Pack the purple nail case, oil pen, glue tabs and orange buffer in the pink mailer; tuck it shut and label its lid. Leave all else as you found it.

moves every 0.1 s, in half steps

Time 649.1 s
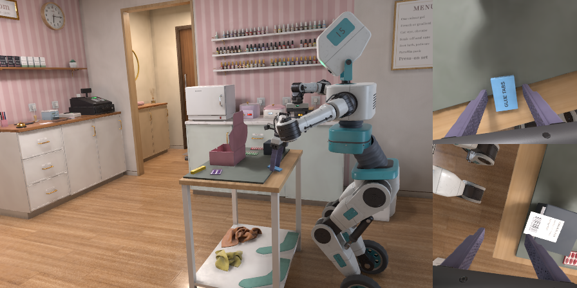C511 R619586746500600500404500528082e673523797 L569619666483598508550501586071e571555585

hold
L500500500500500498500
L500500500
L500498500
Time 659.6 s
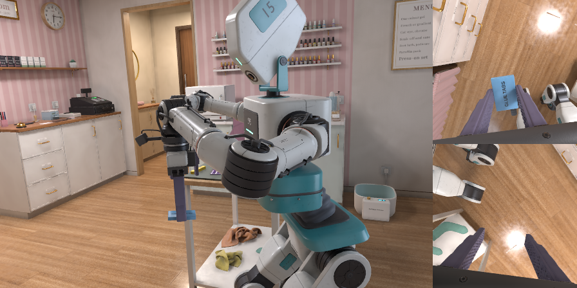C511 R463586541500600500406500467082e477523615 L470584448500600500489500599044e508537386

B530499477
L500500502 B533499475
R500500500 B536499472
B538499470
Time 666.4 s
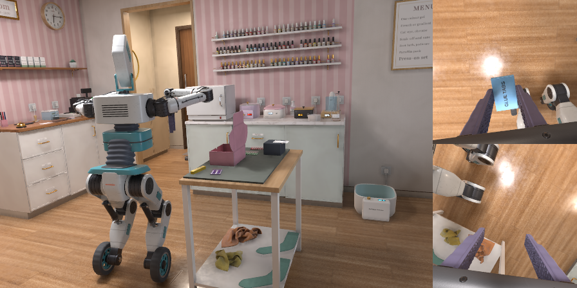C511 R419586812500600500505500600082e482523772 L330584842500600500596500473044e259537829

B512499457
R502500498 L502500500 B514500452
B515500447
B516499443
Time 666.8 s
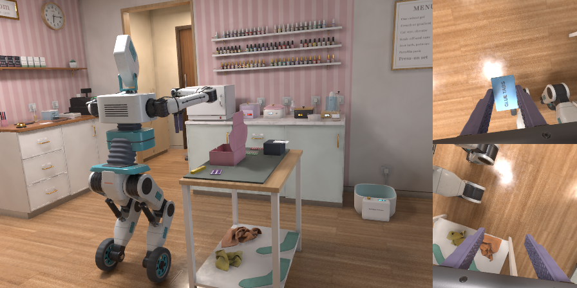C511 R432586808500600500519500598082e488523758 L348584850500600500591500459044e276537848

B517499438
B518499434
B519498431
B521498428
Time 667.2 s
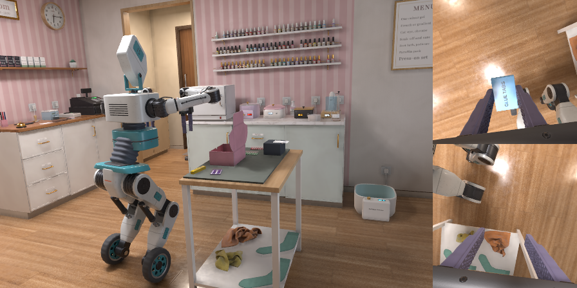C511 R448586798500600500539500592082e493523738 L374584857500600500581500441044e303537869

L502500500 B521499424
L502500500 B522499422
B522498421
B523498419
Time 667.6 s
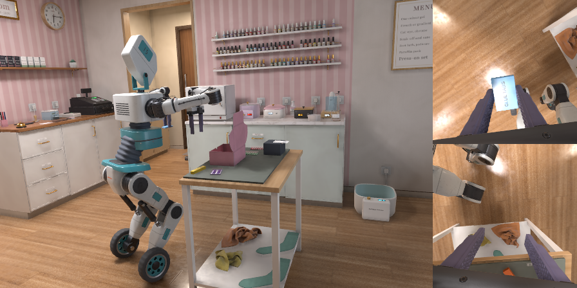C511 R464586783500600500560500580082e493523714 L407584858500600500565500424044e341537887

B523498417
R500500498 B523498417
B523498417
B523499418
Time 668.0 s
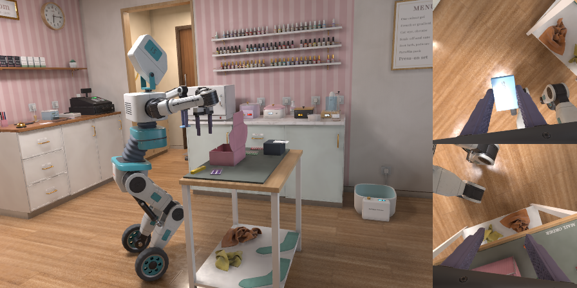C511 R477586763500600500578500562082e487523689 L440584850500600500543500410044e384537895

B523499419
B523498420
B522498421
B521498423
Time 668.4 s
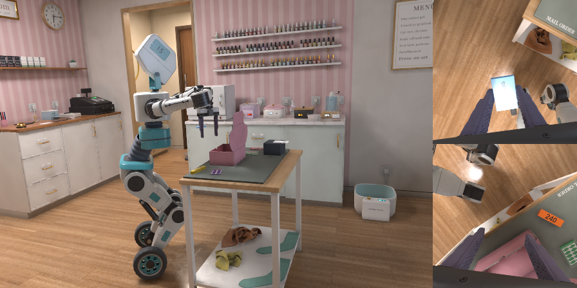C511 R484586742500600500591500541082e476523667 L470584835500600500519500402044e427537893

B520499426
B520499429
B519499432
B518499436
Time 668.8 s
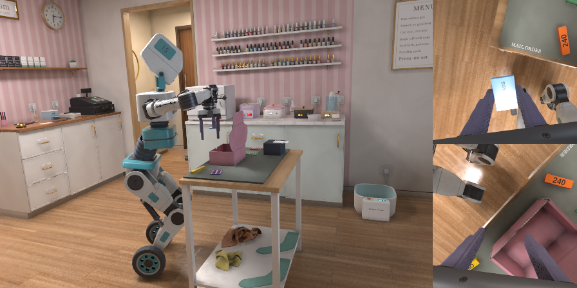C511 R485586721500600500598500519082e461523650 L493584815500600500497500400044e464537881

R500500500 B517499440
B516499445
B514499450
R500500502 L500500502 B512499454
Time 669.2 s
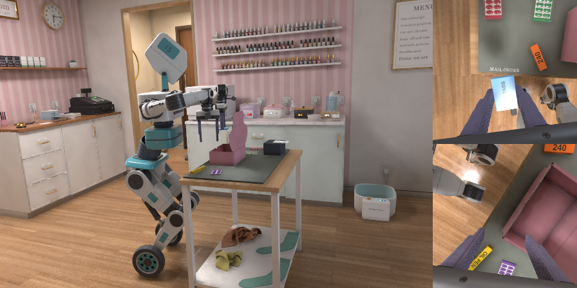C511 R484586706500600500600500502082e447523640 L507584796500600500480500402044e490537867

B511500459
B510500465
B508500472
R500500500 B506500477
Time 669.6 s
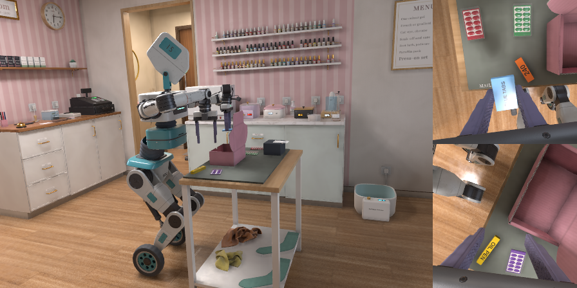C511 R481586696500600500600500491082e437523635 L514584784500600500469500405044e505537855

B505500483
R502500502 L500500502 B504500489
hold
R500500500
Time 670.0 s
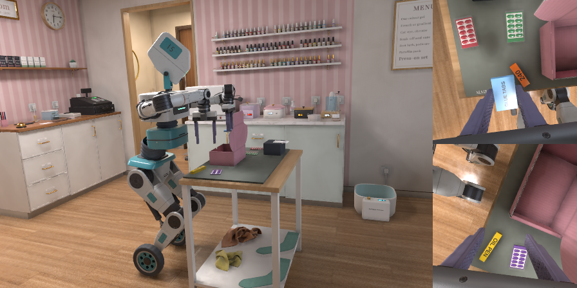C511 R480586693500600500599500487082e435523633 L517584779500600500465500406044e510537851

hold
hold
hold
R507504485 L497502481e507490485
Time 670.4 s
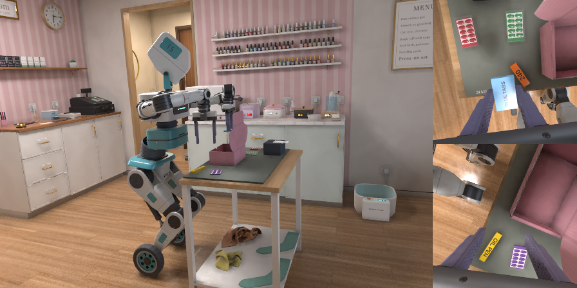C511 R480586693500600500599500488082e435523633 L516584779500600500466500406044e509537852

R514508466 L495502460e516480466
R523518441500502500500 L490504429e528482436
R530528422 L486506406500502500500
R533542417500502500500 L486508396
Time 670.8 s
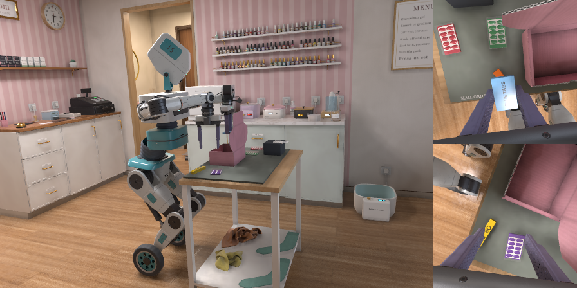C511 R486591679500600500599500486082e429527631 L514585762500600501465500406044e515534838

R530554420500504500500e474522485 L486508394
R527564428e483518491 L484508394
R525566437498502498500 L485508392498502500500
R519554453 L485510392
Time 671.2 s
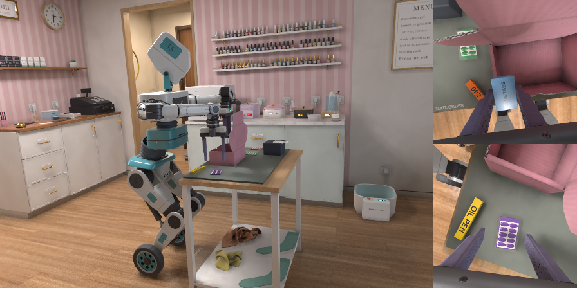C511 R491605664499600500599501484082e426532628 L510587738500600501464501407044e519532814

R512534470 L487508392
R506514487 L486508394
R503504496 L486512398498502500500
L489536415
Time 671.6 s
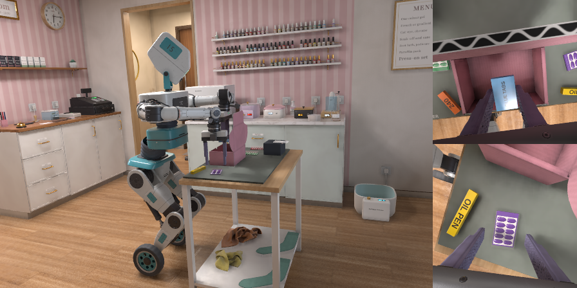C511 R493608661500600500599500484082e425534628 L507590715499600501463501407044e515533791

L491564435
L498588465
L500600490e498546500
L502590500e499544504
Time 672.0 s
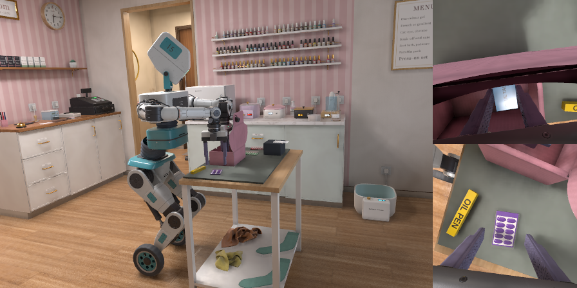C511 R493608661500600500599500484082e425534628 L506609709500600501463500407044e512541783

L502568502e497546504
L500544502
L500524500
L502510500
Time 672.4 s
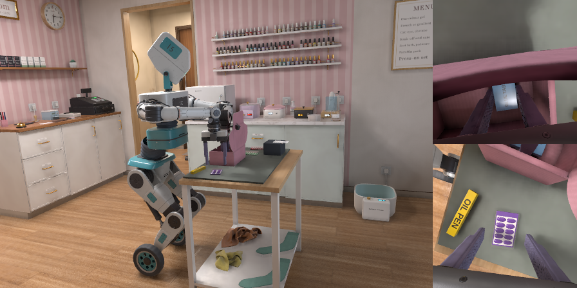C511 R493608661500600500599500484082e425534628 L506617709500600500463500407044e512548784

L500504500
hold
hold
R500512500 L500502500500500498507
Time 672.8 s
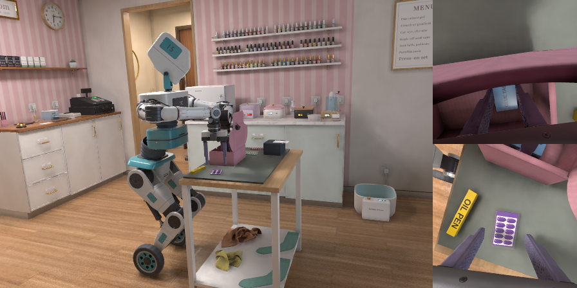C511 R493608661500600500599500484082e425534628 L506618709500600500463500407044e512548784

R500524502
R500536502
R500544500
R500536500500502500500
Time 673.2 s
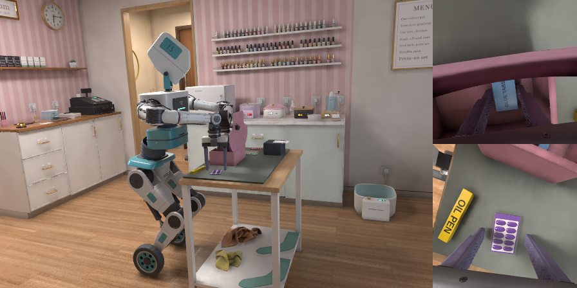C511 R493616661500600500599500484082e426537628 L506618709500600500463500407051e512548784

R500522500
R500510500
hold
hold
hold
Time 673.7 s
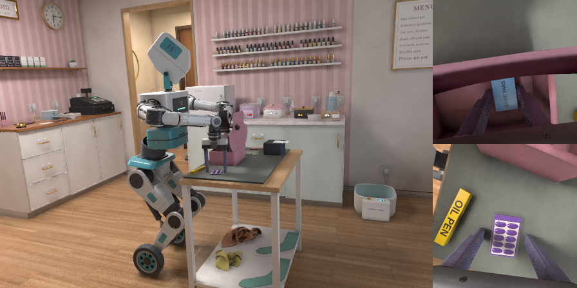C511 R493618661500600500599500484082e426538629 L506618709500600500463500407051e512548784

R500500500500500500472
hold
hold
hold
hold
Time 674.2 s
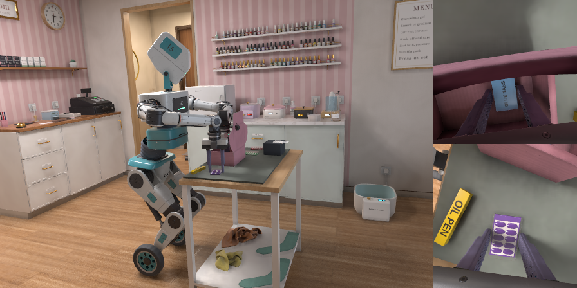C511 R493618661500600500599500483056e426538629 L506618709500600500463500407051e512548784

hold
L500490502
L500472502
R500490500 L500444500
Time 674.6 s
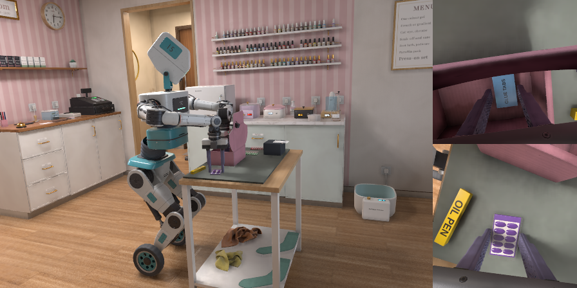C511 R493618661500600500599500484056e426538629 L506613709500600500463500407051e512547784

R500474500 L500416498
R495448505500492500500 L501400506
R485422518500476500500 L501400516500498502500e508446510
R474412534500460500500 L504424543500490502500
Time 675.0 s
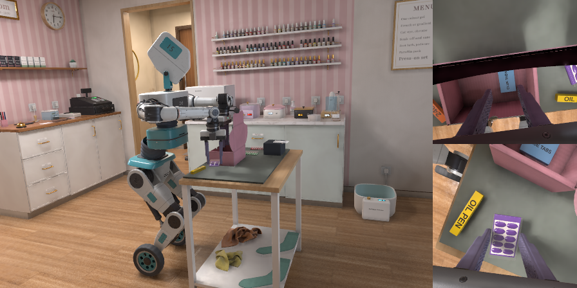C511 R490605664501600500600499496056e424534628 L507592712500600499465499406051e513537785

R467414549500444500500 L508464579500482500500
R478428565500434502500 L510494603502478500500
R504446580500428502500 L511502610502478500500
R531468591502428502500e575476536 L511502612502478500500e513504608
